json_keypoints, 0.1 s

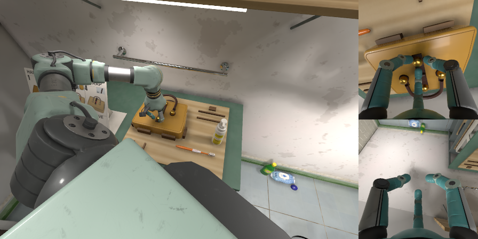R 478 -299 425, 60 13 -79, -4 99 13, 38, tips 0 -27 147, 23 13 146, -23 13 146. L 355 442 96, 0 0 -100, -69 72 0, 27, tips 0 21 147, 19 -10 146, -19 -10 147. Base. Head 42 53. Camera 80 50 695, 44 40 -80, 67 -74 0
{"right": {"points": [406.3, -314.4, 519.2, 479.7, -327.0, 420.8, 477.2, -270.1, 428.4], "thumb": [0.0, -27.3, 146.5], "index": [22.8, 13.1, 146.4], "middle": [-23.2, 13.3, 146.4]}, "left": {"points": [355.0, 441.6, 216.3, 339.0, 458.4, 96.3, 371.3, 424.8, 96.3], "thumb": [0.0, 21.2, 146.6], "index": [18.7, -10.4, 146.3], "middle": [-18.6, -10.2, 146.6]}, "base": [0.0, 0.0, 0.000], "head": [0.736, 0.924]}

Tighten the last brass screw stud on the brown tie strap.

{"right": {"points": [406.3, -314.5, 519.2, 479.7, -327.2, 420.8, 477.1, -270.0, 428.4], "thumb": [0.0, -27.6, 146.8], "index": [23.1, 13.2, 146.5], "middle": [-22.5, 14.0, 146.7]}, "left": {"points": [355.3, 441.3, 215.9, 332.2, 444.5, 96.0, 378.3, 438.3, 95.9], "thumb": [0.0, 21.3, 146.6], "index": [19.3, -9.8, 146.3], "middle": [-18.7, -10.2, 146.5]}, "base": [-0.1, 0.0, 0.000], "head": [0.734, 0.924]}
